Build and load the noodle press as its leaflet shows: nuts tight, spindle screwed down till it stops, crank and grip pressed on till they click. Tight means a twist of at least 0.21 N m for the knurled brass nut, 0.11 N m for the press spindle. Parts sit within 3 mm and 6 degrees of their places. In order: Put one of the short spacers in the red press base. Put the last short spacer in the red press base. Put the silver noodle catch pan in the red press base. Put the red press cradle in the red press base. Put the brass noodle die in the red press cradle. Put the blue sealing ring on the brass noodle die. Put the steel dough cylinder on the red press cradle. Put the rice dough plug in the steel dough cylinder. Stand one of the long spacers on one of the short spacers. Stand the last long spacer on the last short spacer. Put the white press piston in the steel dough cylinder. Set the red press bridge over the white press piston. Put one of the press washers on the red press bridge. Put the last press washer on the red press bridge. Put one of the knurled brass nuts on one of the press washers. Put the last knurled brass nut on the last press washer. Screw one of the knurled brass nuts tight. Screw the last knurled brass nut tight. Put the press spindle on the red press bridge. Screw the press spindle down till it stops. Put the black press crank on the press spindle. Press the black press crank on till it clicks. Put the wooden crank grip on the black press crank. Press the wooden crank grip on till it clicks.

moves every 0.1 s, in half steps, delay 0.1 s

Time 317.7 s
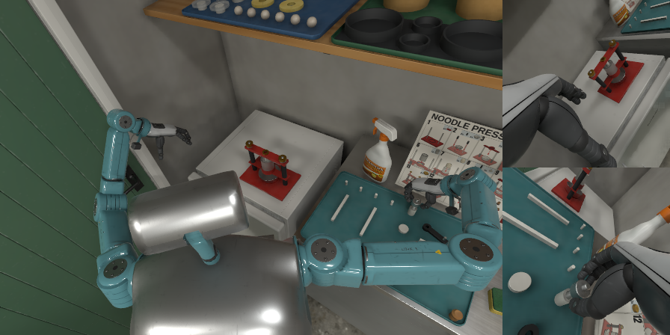C548 R610722386500600500440500580028t515523624i524566625m506566625e591660310 L402674438500600500415500447096t515512623i521394624m504394625e359671378

Rt500503500i500495500m500495500
Rt500504500i500495500m500495500
Rt500499500i500497500m500499500
Rt500505499i499498499m500498499
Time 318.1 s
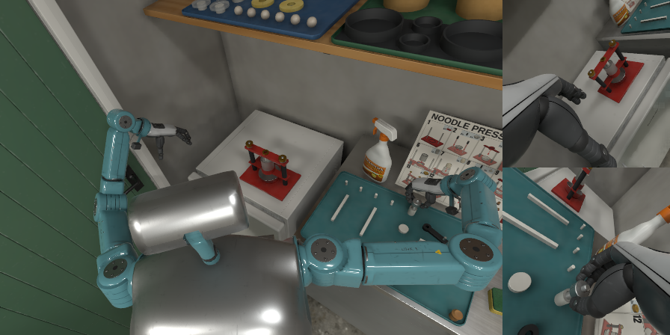C548 R610721387500600500440500580023t515524624i524562626m506563626e591660310 L402674438500600500415500447096t515512623i521394624m504394625e359671378

Rt501512497i499496498m500496497
Rt502517496i499494498m500493497
hold
R500496500i499492498
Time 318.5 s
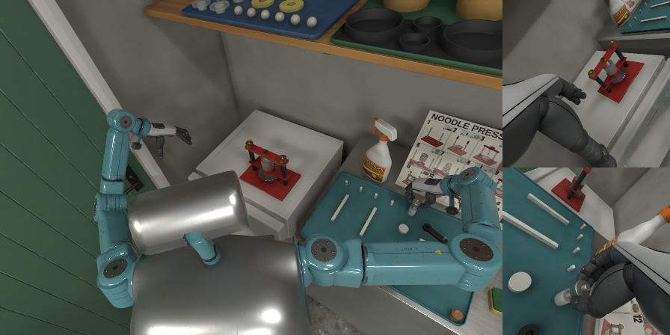C548 R610722386500600500440500580021t515527624i524562625m507562625e591660310 L402674438500600500415500447096t515512623i521394624m504394625e359671378

R500488500m499492497e501508496
R500476500
R500464500
R495446502
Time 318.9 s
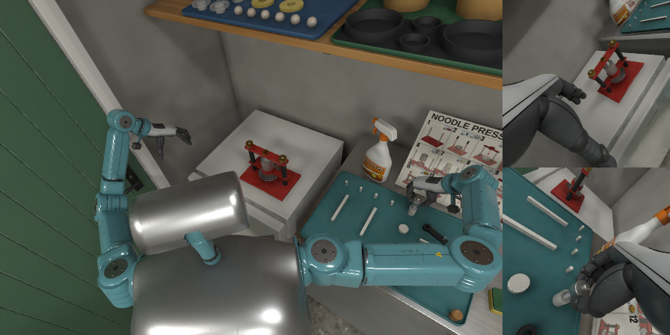C548 R610717387500600500440500580020t515526624i524562625m506562625e591660309 L403674438500600500415500447096t515512623i521394624m504394625e359672378

R487432508
R463434521500498500500
R432450538499496502500
R409466549499494502500
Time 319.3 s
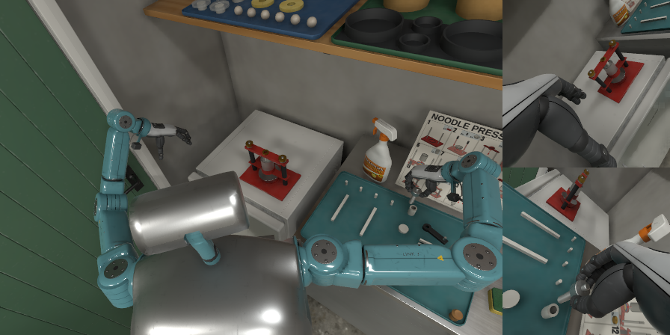C548 R603705391500600500439500579020t515526624i524562625m506562625e591659310 L403674438500600500415500447096t515512623i521394624m504394625e359672378

R401474555500494500500
R400478557500494500500
R401478555500494500500
R401478555502494501500
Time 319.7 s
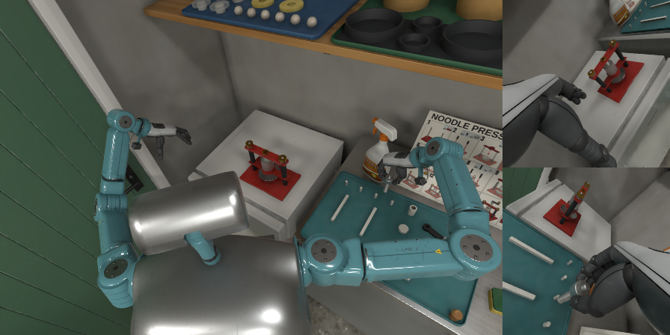C548 R582700402500600499436501577020t515526624i524562625m506562625e592658316 L403674438500600500415500447096t515512623i521394624m504394625e359672378

R401478555502494501500
R401480555499494502500
R399480554499494502500
R398478556502494501500e490492573
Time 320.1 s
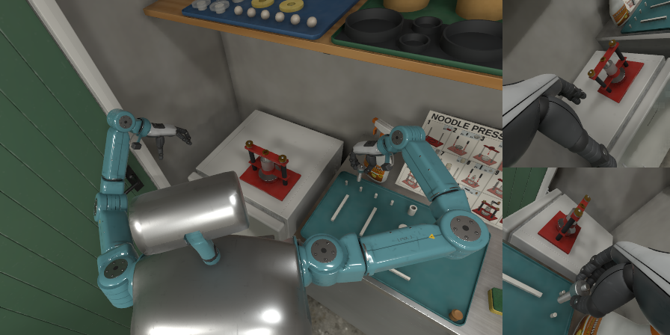C548 R561696414500600499433501574020t515526624i524562625m506562625e591658329 L403674438500600500415500447096t515512623i521394624m504394625e359672378

R400478557502494501500e485486575
R401478555502494501500
R401478555500494500500
R401478555500494500500t500515496
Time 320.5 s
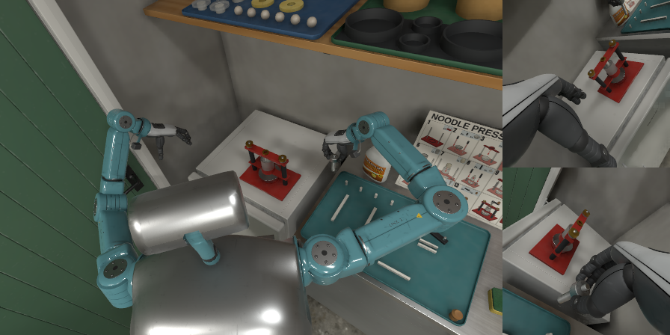C548 R540691426500600499429501571020t515526624i524562625m506562625e586655346 L403674438500600500415500447096t515512623i521394624m504394625e359672378

R401478555500494500500
R401478555502494501500e452480579
R401478555502494501500
R401478555502494501500
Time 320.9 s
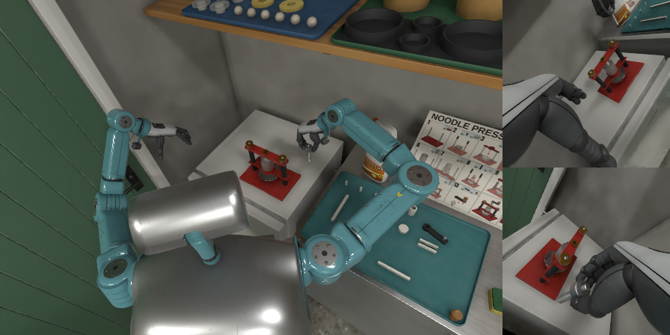C548 R520687437500600499426501568020t515526624i524562625m506562625e576652363 L403674438500600500415500447096t515512623i521394624m504394625e359671378

R401478555502494501500
R401478555502494501500
R401478555500494500500
R406486553500494500500e414480555
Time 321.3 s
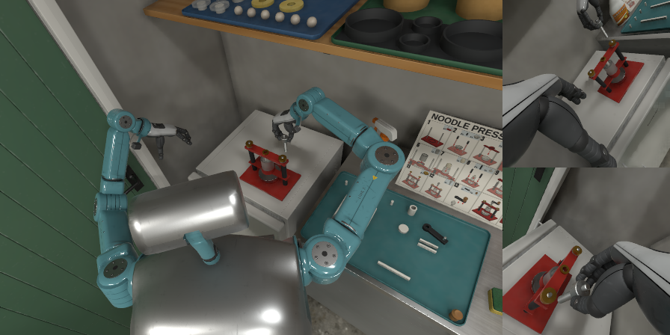C548 R499683449500600499423501564020t515526624i524562625m506562625e559649379 L403674438500600500415500447096t515512623i521394624m504394625e359671378

R414496547502496501500e419488546
R435514535502496501500e438502532
R461536521
R483542511
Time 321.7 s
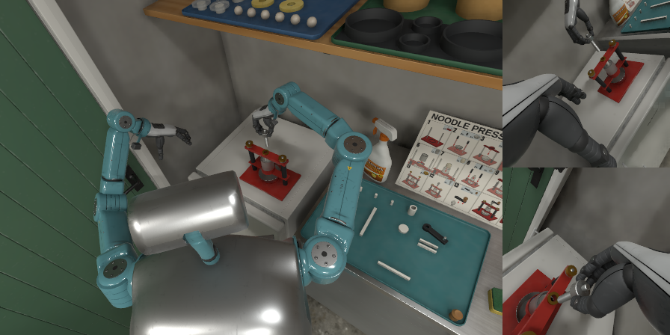C548 R485685457500600499421500562020t515526624i524562625m506562625e546649386 L402674438500600500415500447096t515512623i521394624m504394625e359672378

R494534504
R500518500
hold
Rt502515496i498492497m500494497
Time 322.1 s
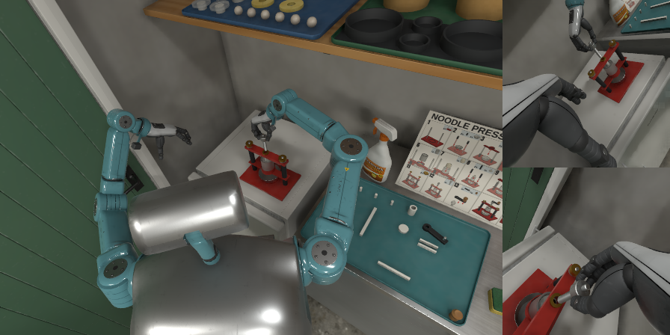C548 R484690457500600499421500562020t515526624i524562625m506562625e546651386 L402674438500600500415500447096t515512623i521394624m504394625e359671378

R500500500
hold
hold
R496502499
R494504498499500497500
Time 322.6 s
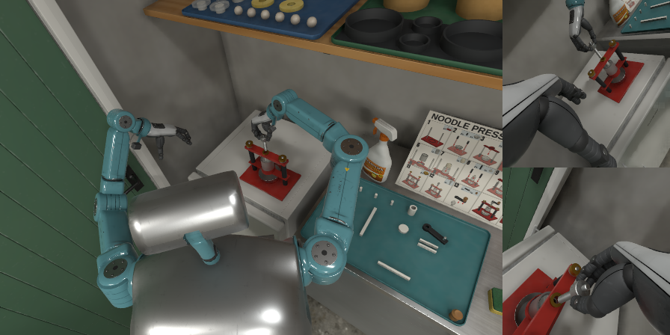C548 R484690457500600500421500562020t515526624i524562625m506562625e546651386 L402674438500600500415500447096t515512623i521394624m504394625e359672378

R496506499
R498506499500500500500
R500508500
R502508501
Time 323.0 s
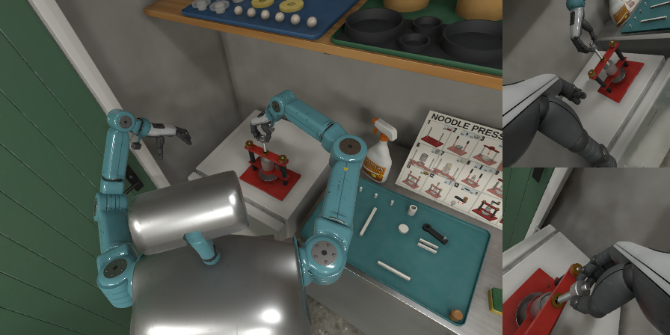C548 R483692457500600499421501562020t515526624i524562625m506562625e545652387 L402674438500600500415500447096t515512623i521394624m504394625e359672378

R500508500
R500508500
R500506500
R500504500
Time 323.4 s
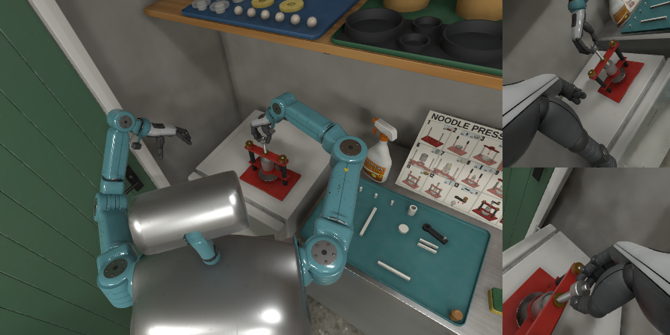C548 R483693457500600499421501562020t515526624i524562625m506562625e545653387 L403674438500600500415500447096t515512623i521394624m504394625e359671378

hold
R500500500
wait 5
R499500502500516500500
R499500502500532500500
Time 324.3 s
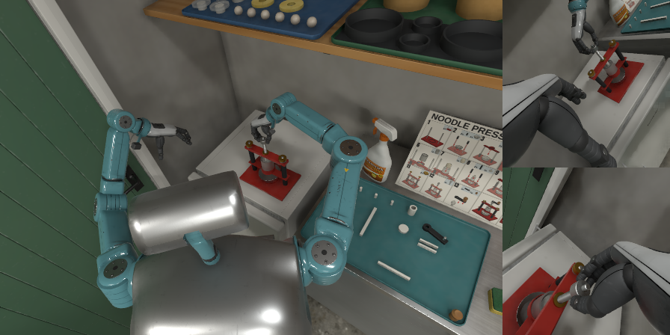C548 R483693457500600499422501563020t515526624i524562625m506562625e546652387 L402674438500600500415500447096t515512623i521394624m504394625e359672378

R500502500500538500500
R499502502500538500500
R501502503500538500500
R501502503502538501500
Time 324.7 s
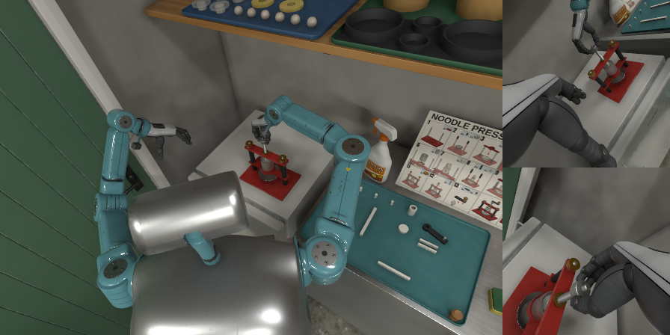C548 R483694457500600499442501581020t515526624i524562625m506562625e547650386 L403674437500600500415500447096t515512623i521394624m504394625e359672378

R501502503502538501500
R500502500500540500500m500494499e491480501
R499502502500540500500
R499502502500538500500
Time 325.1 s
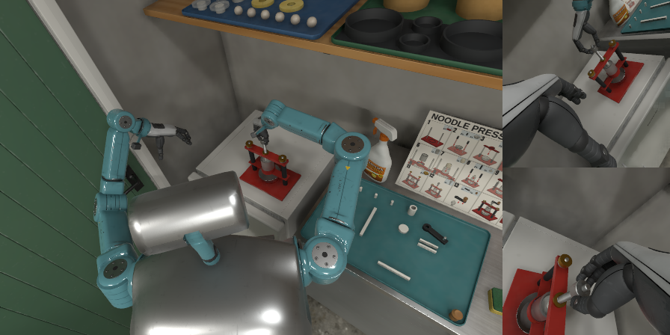C548 R484694457500600499467501594020t515526624i524562625m506562625e546646386 L403673437500600500415500447096t515512623i521394624m504394625e359671378

R502502501500538500500
R501502503500538500500
R499502502500538500500
R500502500500538500500
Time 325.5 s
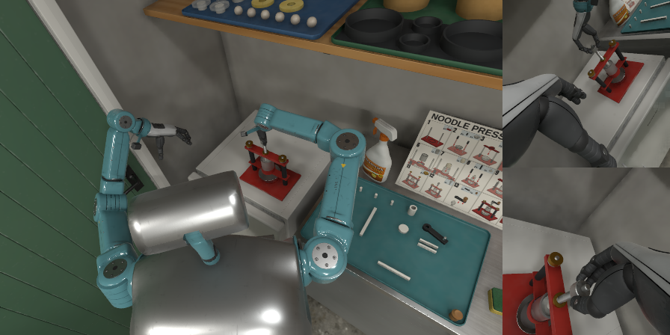C548 R484694457500600500493500600020t515526624i524561625m506562626e542644387 L402674437500600500415500447096t515512623i521394624m504394625e359671378

R500502500500540500500e472486507
R500502500500540500500
R500502500500538500500
R500502500498538499500
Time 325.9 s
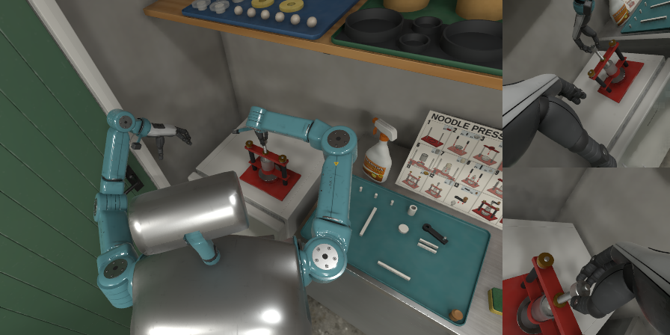C548 R484694457499600500522500598020t514526624i524562625m506562626e537642388 L402674438500600500415500447096t515512623i521394624m504394625e359672378

R500502500498538499500
R500502500500536500500
R500502500500522500500
R499502502500508500500
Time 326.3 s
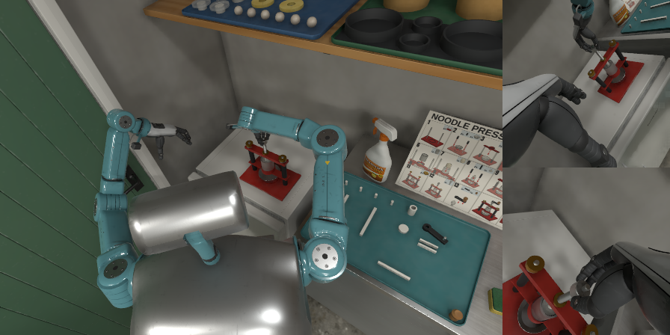C548 R484694457499600500546501589020t514526624i524562625m506562626e531642390 L402674438500600500415500447096t515512623i521394624m504394625e359672378

hold
hold
R500500500
hold
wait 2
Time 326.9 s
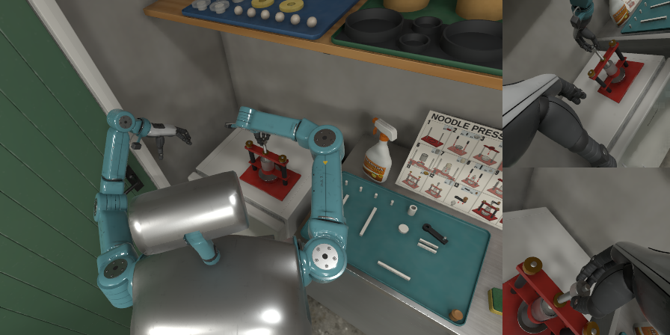C548 R484694457499600500547501588023t514524624i524563625m507563626e531642390 L402674438500600500415500447096t515512623i521394624m504394625e359672378

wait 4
Rt502511498i499495499m500495498
Rt501503500i500499500m500499500
Rt500499500i500501500m500501500
Rt500499500i500501500m500501500
Rt500498500i500502500m500502500
Rt500498500i500502500m500503500
Rt500494500i500508500m500509500
Ri500508500m500509500
Rt501497500i500507500
